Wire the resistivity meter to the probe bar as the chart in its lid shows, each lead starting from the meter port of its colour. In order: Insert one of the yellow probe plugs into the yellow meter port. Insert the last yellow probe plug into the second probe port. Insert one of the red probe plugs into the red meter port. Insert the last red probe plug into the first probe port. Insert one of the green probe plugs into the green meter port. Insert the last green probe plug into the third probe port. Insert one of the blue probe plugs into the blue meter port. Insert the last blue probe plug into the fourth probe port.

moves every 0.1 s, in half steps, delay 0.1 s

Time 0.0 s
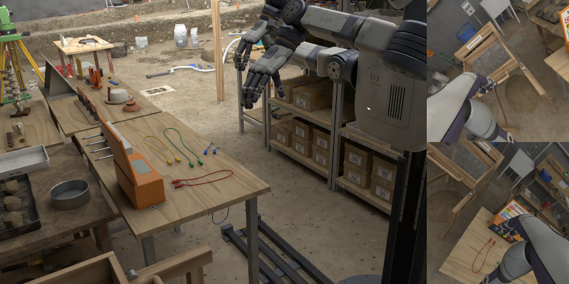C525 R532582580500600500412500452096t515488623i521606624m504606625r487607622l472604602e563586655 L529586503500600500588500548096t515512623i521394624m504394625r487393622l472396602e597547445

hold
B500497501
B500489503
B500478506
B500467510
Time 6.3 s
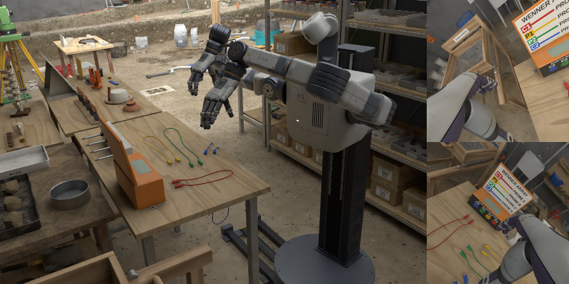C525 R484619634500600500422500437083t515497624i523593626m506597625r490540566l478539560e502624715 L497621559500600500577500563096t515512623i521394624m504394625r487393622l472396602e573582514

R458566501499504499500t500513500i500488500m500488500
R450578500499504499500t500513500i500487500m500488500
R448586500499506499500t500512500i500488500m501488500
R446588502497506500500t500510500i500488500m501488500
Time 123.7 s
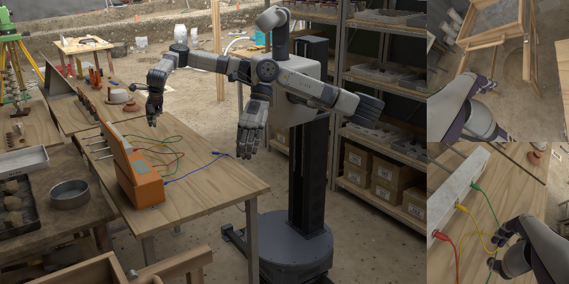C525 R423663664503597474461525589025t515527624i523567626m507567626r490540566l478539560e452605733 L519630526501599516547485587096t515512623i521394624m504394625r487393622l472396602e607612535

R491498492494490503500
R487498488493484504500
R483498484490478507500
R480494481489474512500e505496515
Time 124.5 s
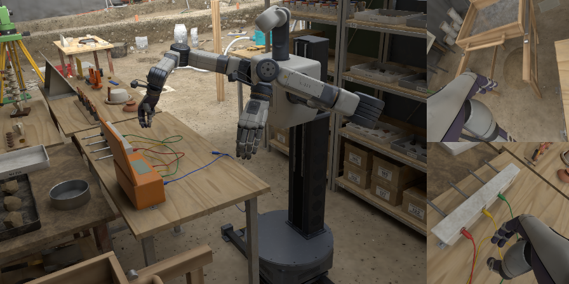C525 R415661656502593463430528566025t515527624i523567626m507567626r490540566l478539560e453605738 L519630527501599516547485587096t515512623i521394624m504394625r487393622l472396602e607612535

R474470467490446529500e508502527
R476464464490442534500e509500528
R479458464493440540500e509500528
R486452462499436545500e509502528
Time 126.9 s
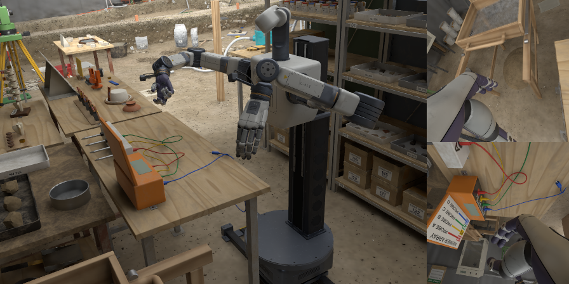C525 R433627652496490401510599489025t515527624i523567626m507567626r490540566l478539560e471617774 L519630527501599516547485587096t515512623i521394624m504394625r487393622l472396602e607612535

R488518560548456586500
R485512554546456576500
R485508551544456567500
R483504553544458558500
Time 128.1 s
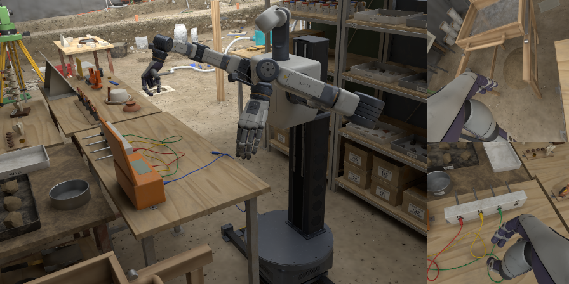C525 R423633692523590462406530514025t515527624i523567626m507567626r490540566l478539560e474612776 L519630527501599516547485587096t515512623i521394624m504394625r487393622l472396602e607612535

R490486543529486513500
R493488537526488511500
R494490530521490509500e504488501
R494490524516492507500
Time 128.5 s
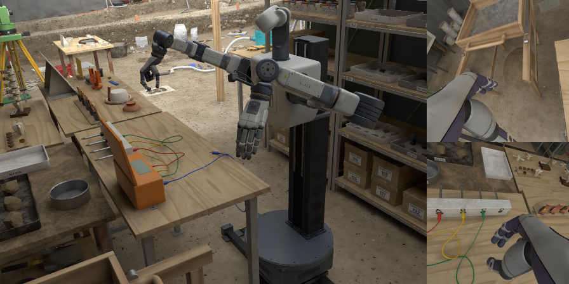C525 R421631702517597483402518509025t515527624i523567626m507567626r490540566l478539560e474610776 L519630527501599516547485587096t515512623i521394624m504394625r487393622l472396602e607612535

R496492519513494504500
R499496513509496503500
R500498506504498501500
hold
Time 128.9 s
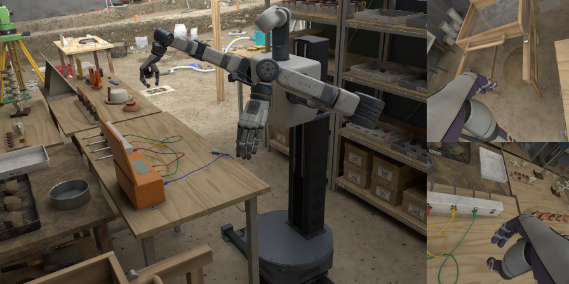C525 R420630706514599492401515506025t515527624i523567626m507567626r490540566l478539560e475610777 L519630526501599516547485587096t515512623i521394624m504394625r487393622l472396602e607612535

hold
R511508491500508500500
R523520481500518500500
R540532466500530503500
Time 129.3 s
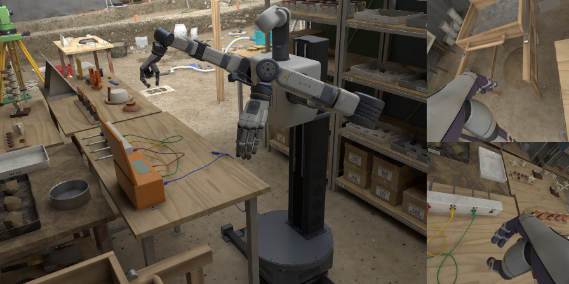C525 R422631705514599491402515511025t515527624i523567626m507567626r490540566l478539560e474609776 L519630527501599516547485587096t515512623i521394624m504394625r487393622l472396602e607612535

R554542455502540504500
R564550447502546504500
R568554443503550503500
R570556440501554501500e453468428
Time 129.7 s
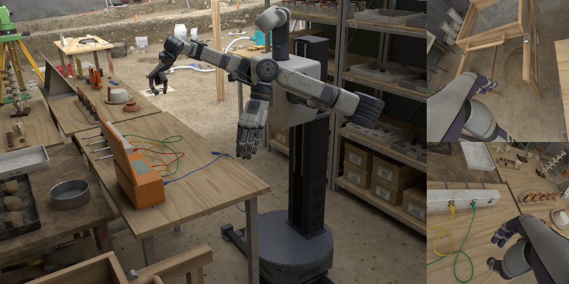C525 R434640695508599489409511539025t515527624i523567626m507567626r490540566l478539560e468606768 L519630527501599516547485587096t515512623i521394624m504394625r487393622l472396602e607612535

R570558437501554501500e455448414
R570556437503554503500e462430398
R572554438503554503500e471424382
R572554438503554503500e479428370
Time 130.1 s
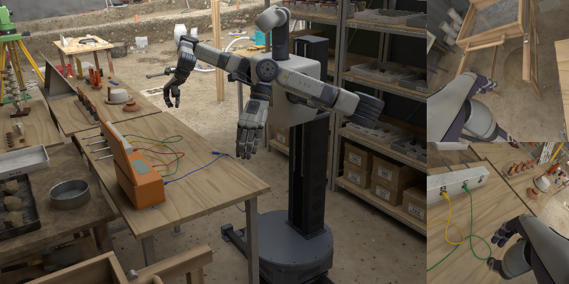C525 R449653681501599489431508572025t515527624i523567626m507567626r490540566l478539560e460593746 L519630527501599516547485587096t515512623i521394624m504394625r487393622l472396602e607612535

R569554441503554503500e481454366
R568554440501554501500e481486369
R569556439503552500500e484510372
R570556437503552500500e489522377
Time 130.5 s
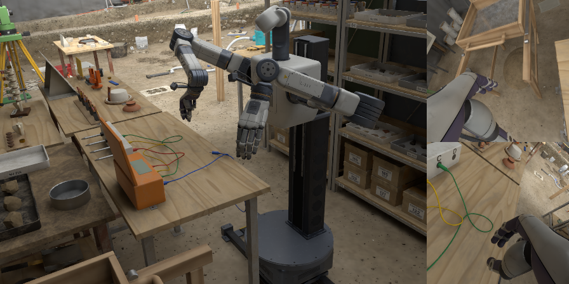C525 R464665669495600493464505593025t515527624i523567626m507567626r490540566l478539560e456588717 L519630527501599516547485587096t515512623i521394624m504394625r487393622l472396602e607612535

R567554437503552500500e495530388
R565552440501550499500e501536400
R562550443501548499500
R556546446501544499500
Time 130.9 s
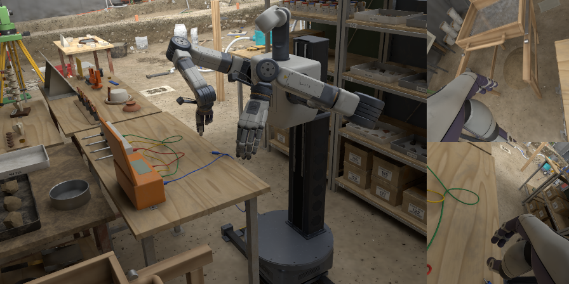C525 R479676656492600499501502600025t515527624i523567626m507567626r490540566l478539560e456595694 L519630526501599516547485587096t515512623i521394624m504394625r487393622l472396602e607612535

R551542452501540499500e501550443
R539532465499530499500e499542466
R523520478499520499500
R514510488499510499500
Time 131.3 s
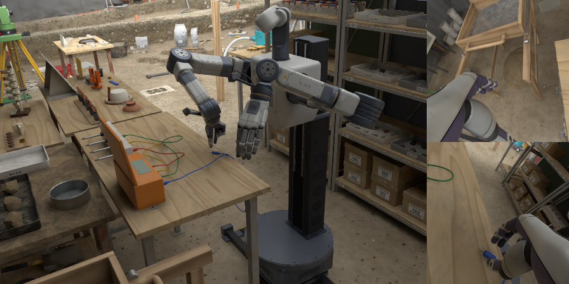C525 R488684647493600502527500596025t515527624i523567626m507567626r490540566l478539560e456603685 L519630526501599516547485587096t515512623i521394624m504394625r487393622l472396602e607612535

R507506493500504500500
R503502497500502500500
hold
hold
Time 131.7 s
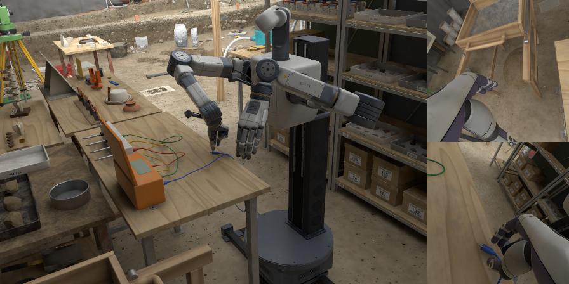C525 R490685646493600502531500595025t515527624i523567626m507567626r490540566l478539560e457603684 L519630526501599516547485587096t515512623i521394624m504394625r487393622l472396602e607612535

R503516511
R508532521
R506536520
R502530507
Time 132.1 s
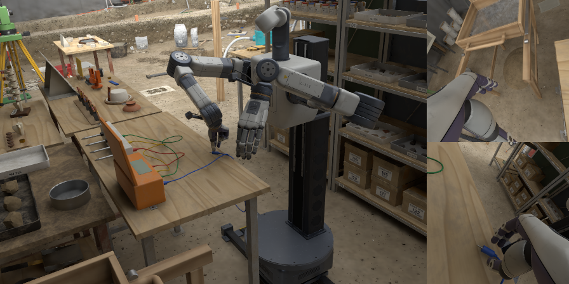C525 R491690649493600502531500595025t515527624i523567626m507567626r490540566l478539560e456606685 L519630527501599516547485587096t515512623i521394624m504394625r487393622l472396602e607612535

R500524500
R501518499
R500510500
R500506500
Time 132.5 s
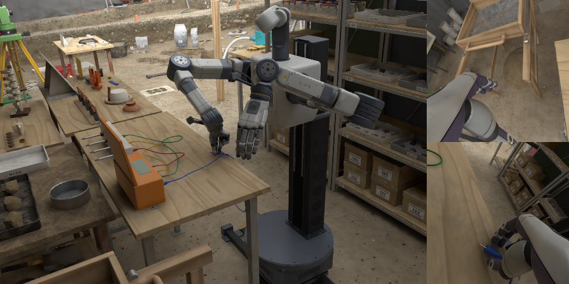C525 R491694649493600502531500595025t515527624i523567626m507567625r490540566l478539560e455609684 L519630526501599516547485587096t515512623i521394624m504394625r487393622l472396602e607612535

hold
R499504499500500500500
hold
hold
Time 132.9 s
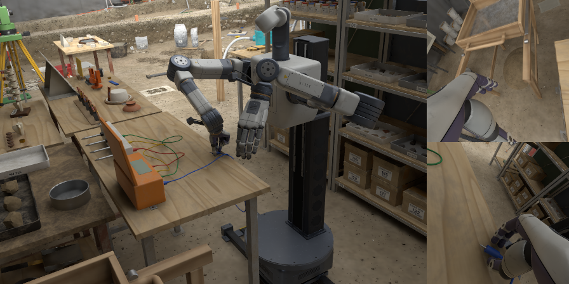C525 R491694649494600503531500595025t515527624i523567626m507566625r490540566l478539560e455609684 L519630527501599516547485587096t515512623i521394624m504394625r487393622l472396602e607612535

Rt500505500i500494499m500496500
hold
Rt500505500i500494500m500496500
Rt500505500i500496500m500496500
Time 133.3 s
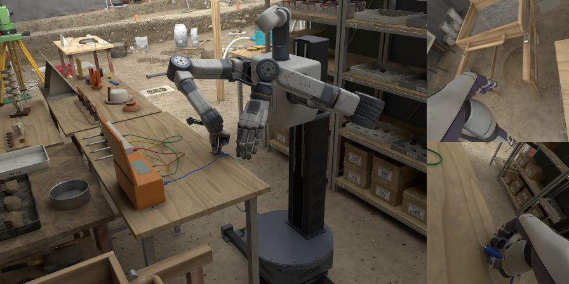C525 R491694649493600502531500595017t515530625i524561625m507563625r490540566l478539560e455609684 L519630527501599516547485587096t515512623i521394624m504394625r487393622l472396602e607612535

Rt500505500i500496501m500496501
Rt500506500i500495500m500496501
Rt500507499i500494499m500495500
Rt500502499i500499499m500495500
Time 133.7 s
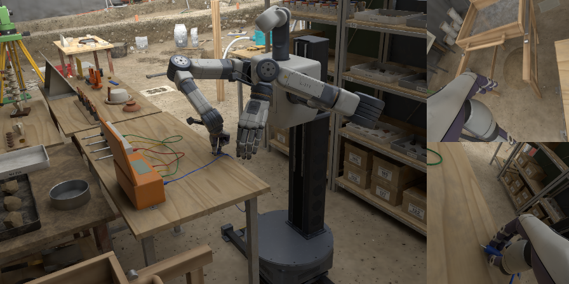C525 R491694649493600502531500595011t515532625i524557626m507559625r490540566l478539560e455609684 L519630527501599516547485587096t515512623i521394624m504394625r487393622l472396602e607612535

Rt500505498i500497499m500499499
Rt501516495i498493498m499496498r500500499l501500499
Rt503527490i497487495m499491495r500500497l501500497
Rt504533486i496484493m499487493
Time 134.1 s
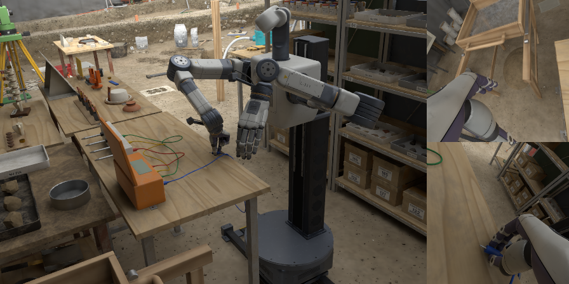C525 R491694649493600502531500595008t515534624i524556626m506558625r490540565l479539558e455609684 L519630527501599516547485587096t515512623i521394624m504394625r487393622l472396602e607612535

R500500500r500500497l501500497
R499492501i497484493m499487494r500500497l501501497
R499474501t504531487
R496456502r500500497l500500498
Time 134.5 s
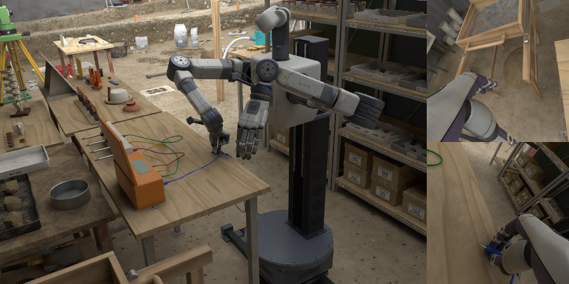C525 R491692649493600502531500595007t514534624i524556626m507558625r490540561l479540555e455607685 L519630526501599516547485587096t515512623i521394624m504394625r487393622l472396602e607612535

R489444509500498500500l500500498
R475436518497494500500r500501497l500500498
R460442528497490500500
R443454540497486500500
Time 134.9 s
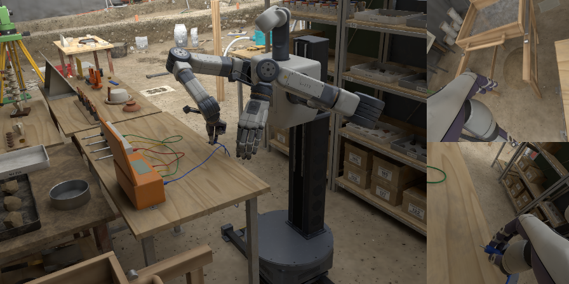C525 R485680653493600500527502596007t514534625i524556626m507558625r490540558l479540552e454599693 L519630526501599516547485587096t515512623i521394624m504394625r487393622l472396602e607612535

R429470549496484502500t505531487r499501499l500501499e491474577
R420482556496482502500e491482585
R414492559496482502500e493492589
R411498562496480502500m498486493r500501499l500501499e496500592
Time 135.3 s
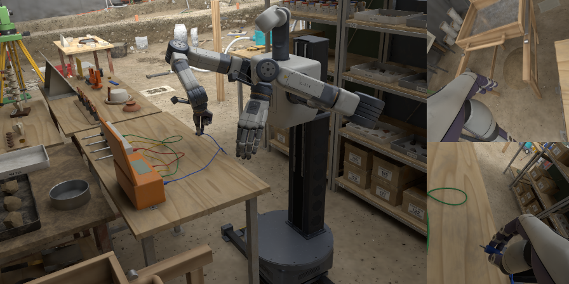C525 R469675664493600496514505599007t514535625i524556626m507558625r490541557l478541552e453596712 L519630527501599516547485587096t515512623i521394624m504394625r487393622l472396602e607612535

R411500562493480502500e501504592
R413500561493480502500
R411500562496480502500
R413500561496480502500
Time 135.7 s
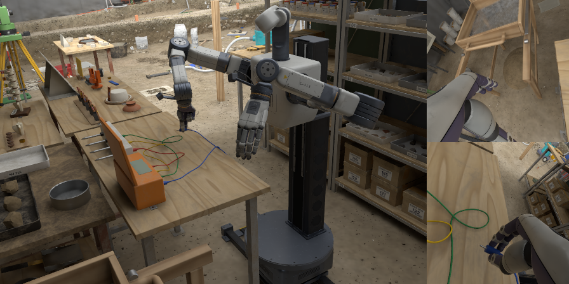C525 R450675677494599490499510599007t514534625i524556626m505558625r490542556l478541551e453598732 L519630527501599516547485587096t515512623i521394624m504394625r487393622l472396602e607612535

R410502561494480500500
R411502559493480502500e519510570
R411500559493480502500
R410498561494480500500
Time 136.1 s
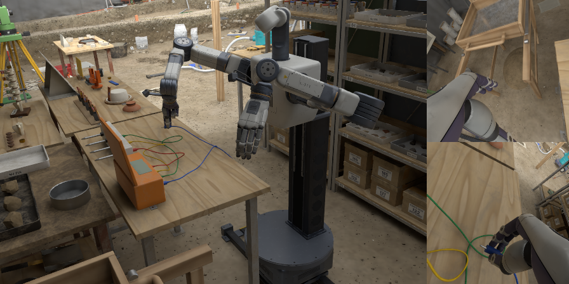C525 R431675690496599484484515598007t514534625i524556626m505558625r490542556l478541551e457600748 L519630527501599516547485587096t515512623i521394624m504394625r487393622l472396602e607612535

R410500561494482500500
R410500561494482500500
R411500559494480500500
R411502556494480500500
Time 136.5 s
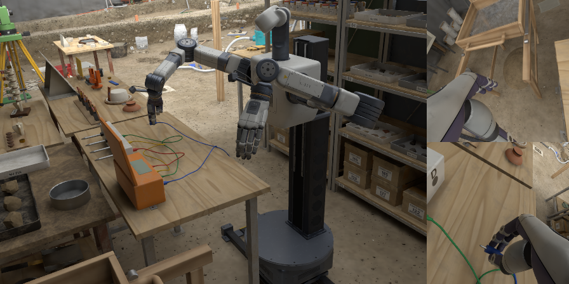C525 R412675703500598480471519594007t514534625i524556626m505558625r490542556l478541551e461605758 L519630527501599516547485587096t515512623i521394624m504394625r487393622l472396602e607612535

R414508556494480500500e506524520
R421516552496482499500e503526514
R429526546496486499500e497520503
R440536537496488502500
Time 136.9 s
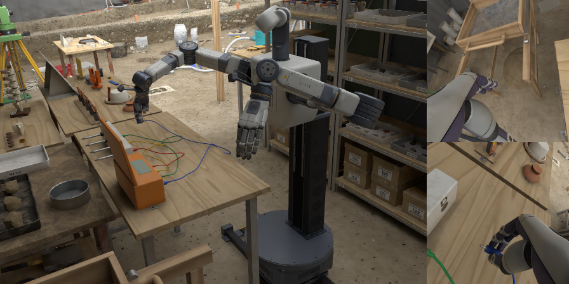C525 R395678715505597476459523588007t514534625i524556626m505558625r490542556l478541551e462609761 L519630527501599516547485587096t515512623i521394624m504394625r487393622l472396602e607612535

R456536527497490500500
R471528516499494501500
R482518508499496501500
R492510503i496483493r500501500
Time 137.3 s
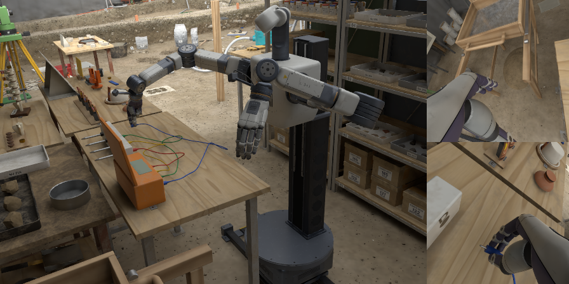C525 R388685720506597475454525585007t514534625i524556626m505558625r490542556l478541551e461612760 L519630527501599516547485587096t515512623i521394624m504394625r487393622l472396602e607612535

R496504502
hold
hold
hold
R476500485500506500500
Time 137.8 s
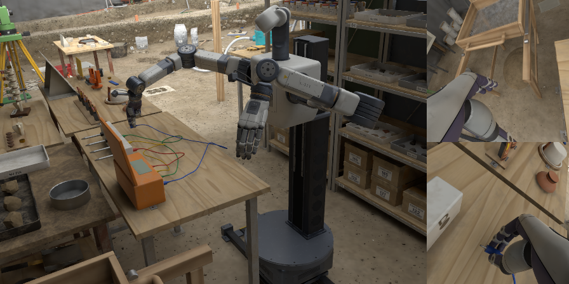C525 R387685720506597475454525585007t514535625i523556626m505558625r490543556l478541551e461612759 L519630527501599516547485587096t515512623i521394624m504394625r487393622l472396602e607612535

R450500472500512500500
R442502465
R448502470501504499500
R460498479
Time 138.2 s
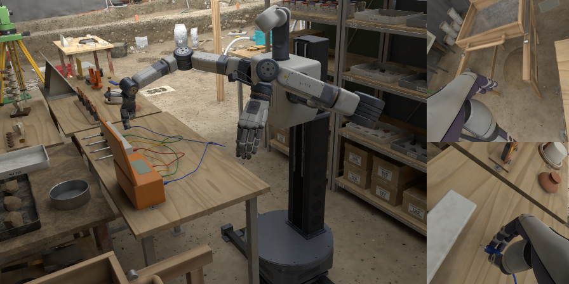C525 R377685714505597475459525588007t514535625i523556626m505558625r490543556l478541551e454613746 L519630526501599516547485587096t515512623i521394624m504394625r487393622l472396602e607612535

R471498487
R480500489
R484500491
R486500489500500503500
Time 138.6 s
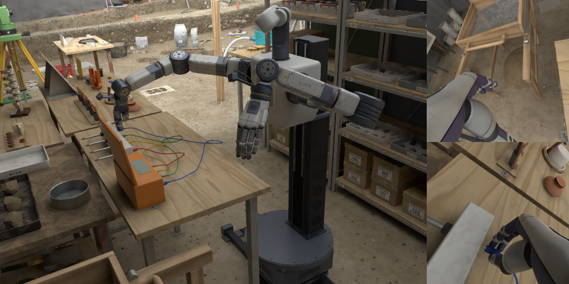C525 R371685711505597475459525588007t514535625i523556626m505558625r490543556l478541551e451615739 L519630527501599516547485587096t515512623i521394624m504394625r487393622l472396602e607612535

R486500489
R484500488499504501500
R484500485499508501500
R488500483499508501500t506530487i497482492
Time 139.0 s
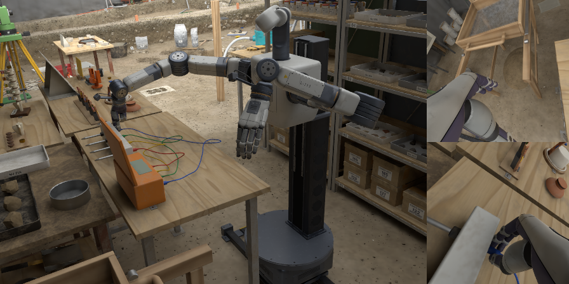C525 R369685710504597475461524589007t513535625i523556626m505558625r490543556l478541551e450616735 L520629527501599516547485587096t515512623i521394624m504394625r487393622l472396602e607612535

R490500482497506503500
R490502485497504503500
R488502486
R488500486499500501500
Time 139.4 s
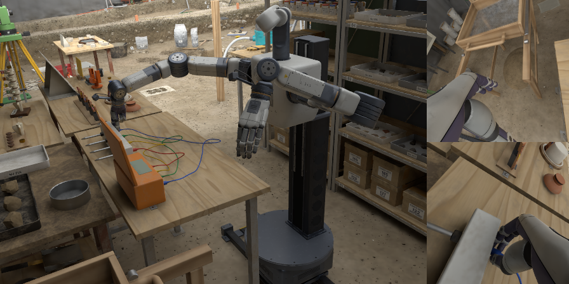C525 R368685710502597475466524591007t511535624i525555626m505558625r490543556l478541551e450617733 L520629527501599516547485587096t515512623i521394624m504394625r487393622l472396602e607612535

R487498488t510530487
R487498485t508531486i496485493
R488498481
R489500476499500501500
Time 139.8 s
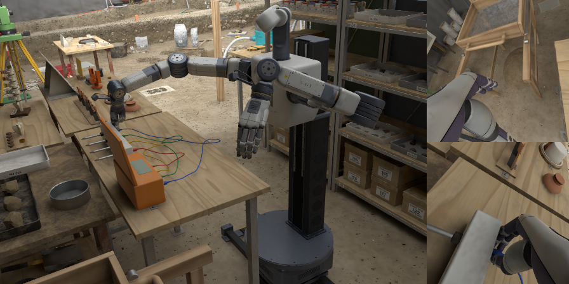C525 R368685709502597475466524591006t509535624i525555625m505559625r490543556l478541551e450617732 L520629527501599516547485587096t515512623i521394624m504394625r487393622l472396602e607612535

R488502475497502503500
R485500478497502503500
R484500479497502503500
R484500479
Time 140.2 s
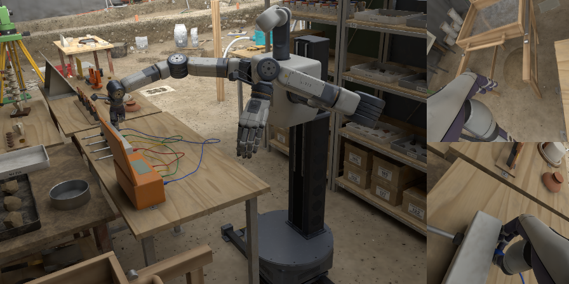C525 R367685709501597475469524592006t508536624i525555625m505560625r490543556l478541551e449617730 L520629527501599516547485587096t515512623i521394624m504394625r487393622l472396602e607612535

R487500479497496503500
R494500489499488501500
R501500499500480500500
R503500500500484500500
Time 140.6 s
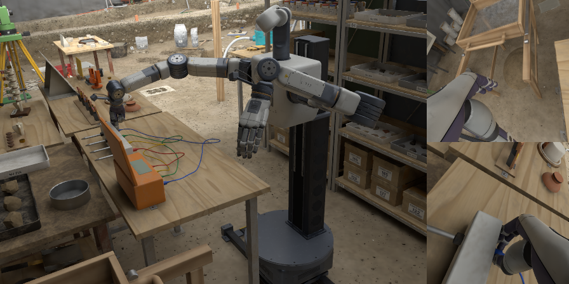C525 R367685709502597475465524591006t509536624i525556625m505559625r490543556l478541551e450616733 L520629527501599516547485587096t515512623i521394624m504394625r487393622l472396602e607612535

hold
Rt507530487m500486493
hold
Rt505523491i496488495m500489495
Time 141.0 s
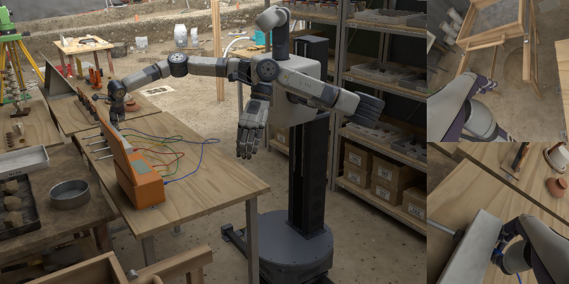C525 R368685709503597475461524589007t511536624i526556626m506559625r490543556l478541551e450616734 L519630527501599516547485587096t515512623i521394624m504394625r487393622l472396602e607612535

R500500497t502508498i498496499m500496499
R499498499500500500500t500499500i500501500m500501500
R501492499501500501500t500497500i501503500m499503500
R503484500503500503500t500496499i501505499m499505499
R506474500509498505500t502494500i500508499m500507499r500499502l500500503
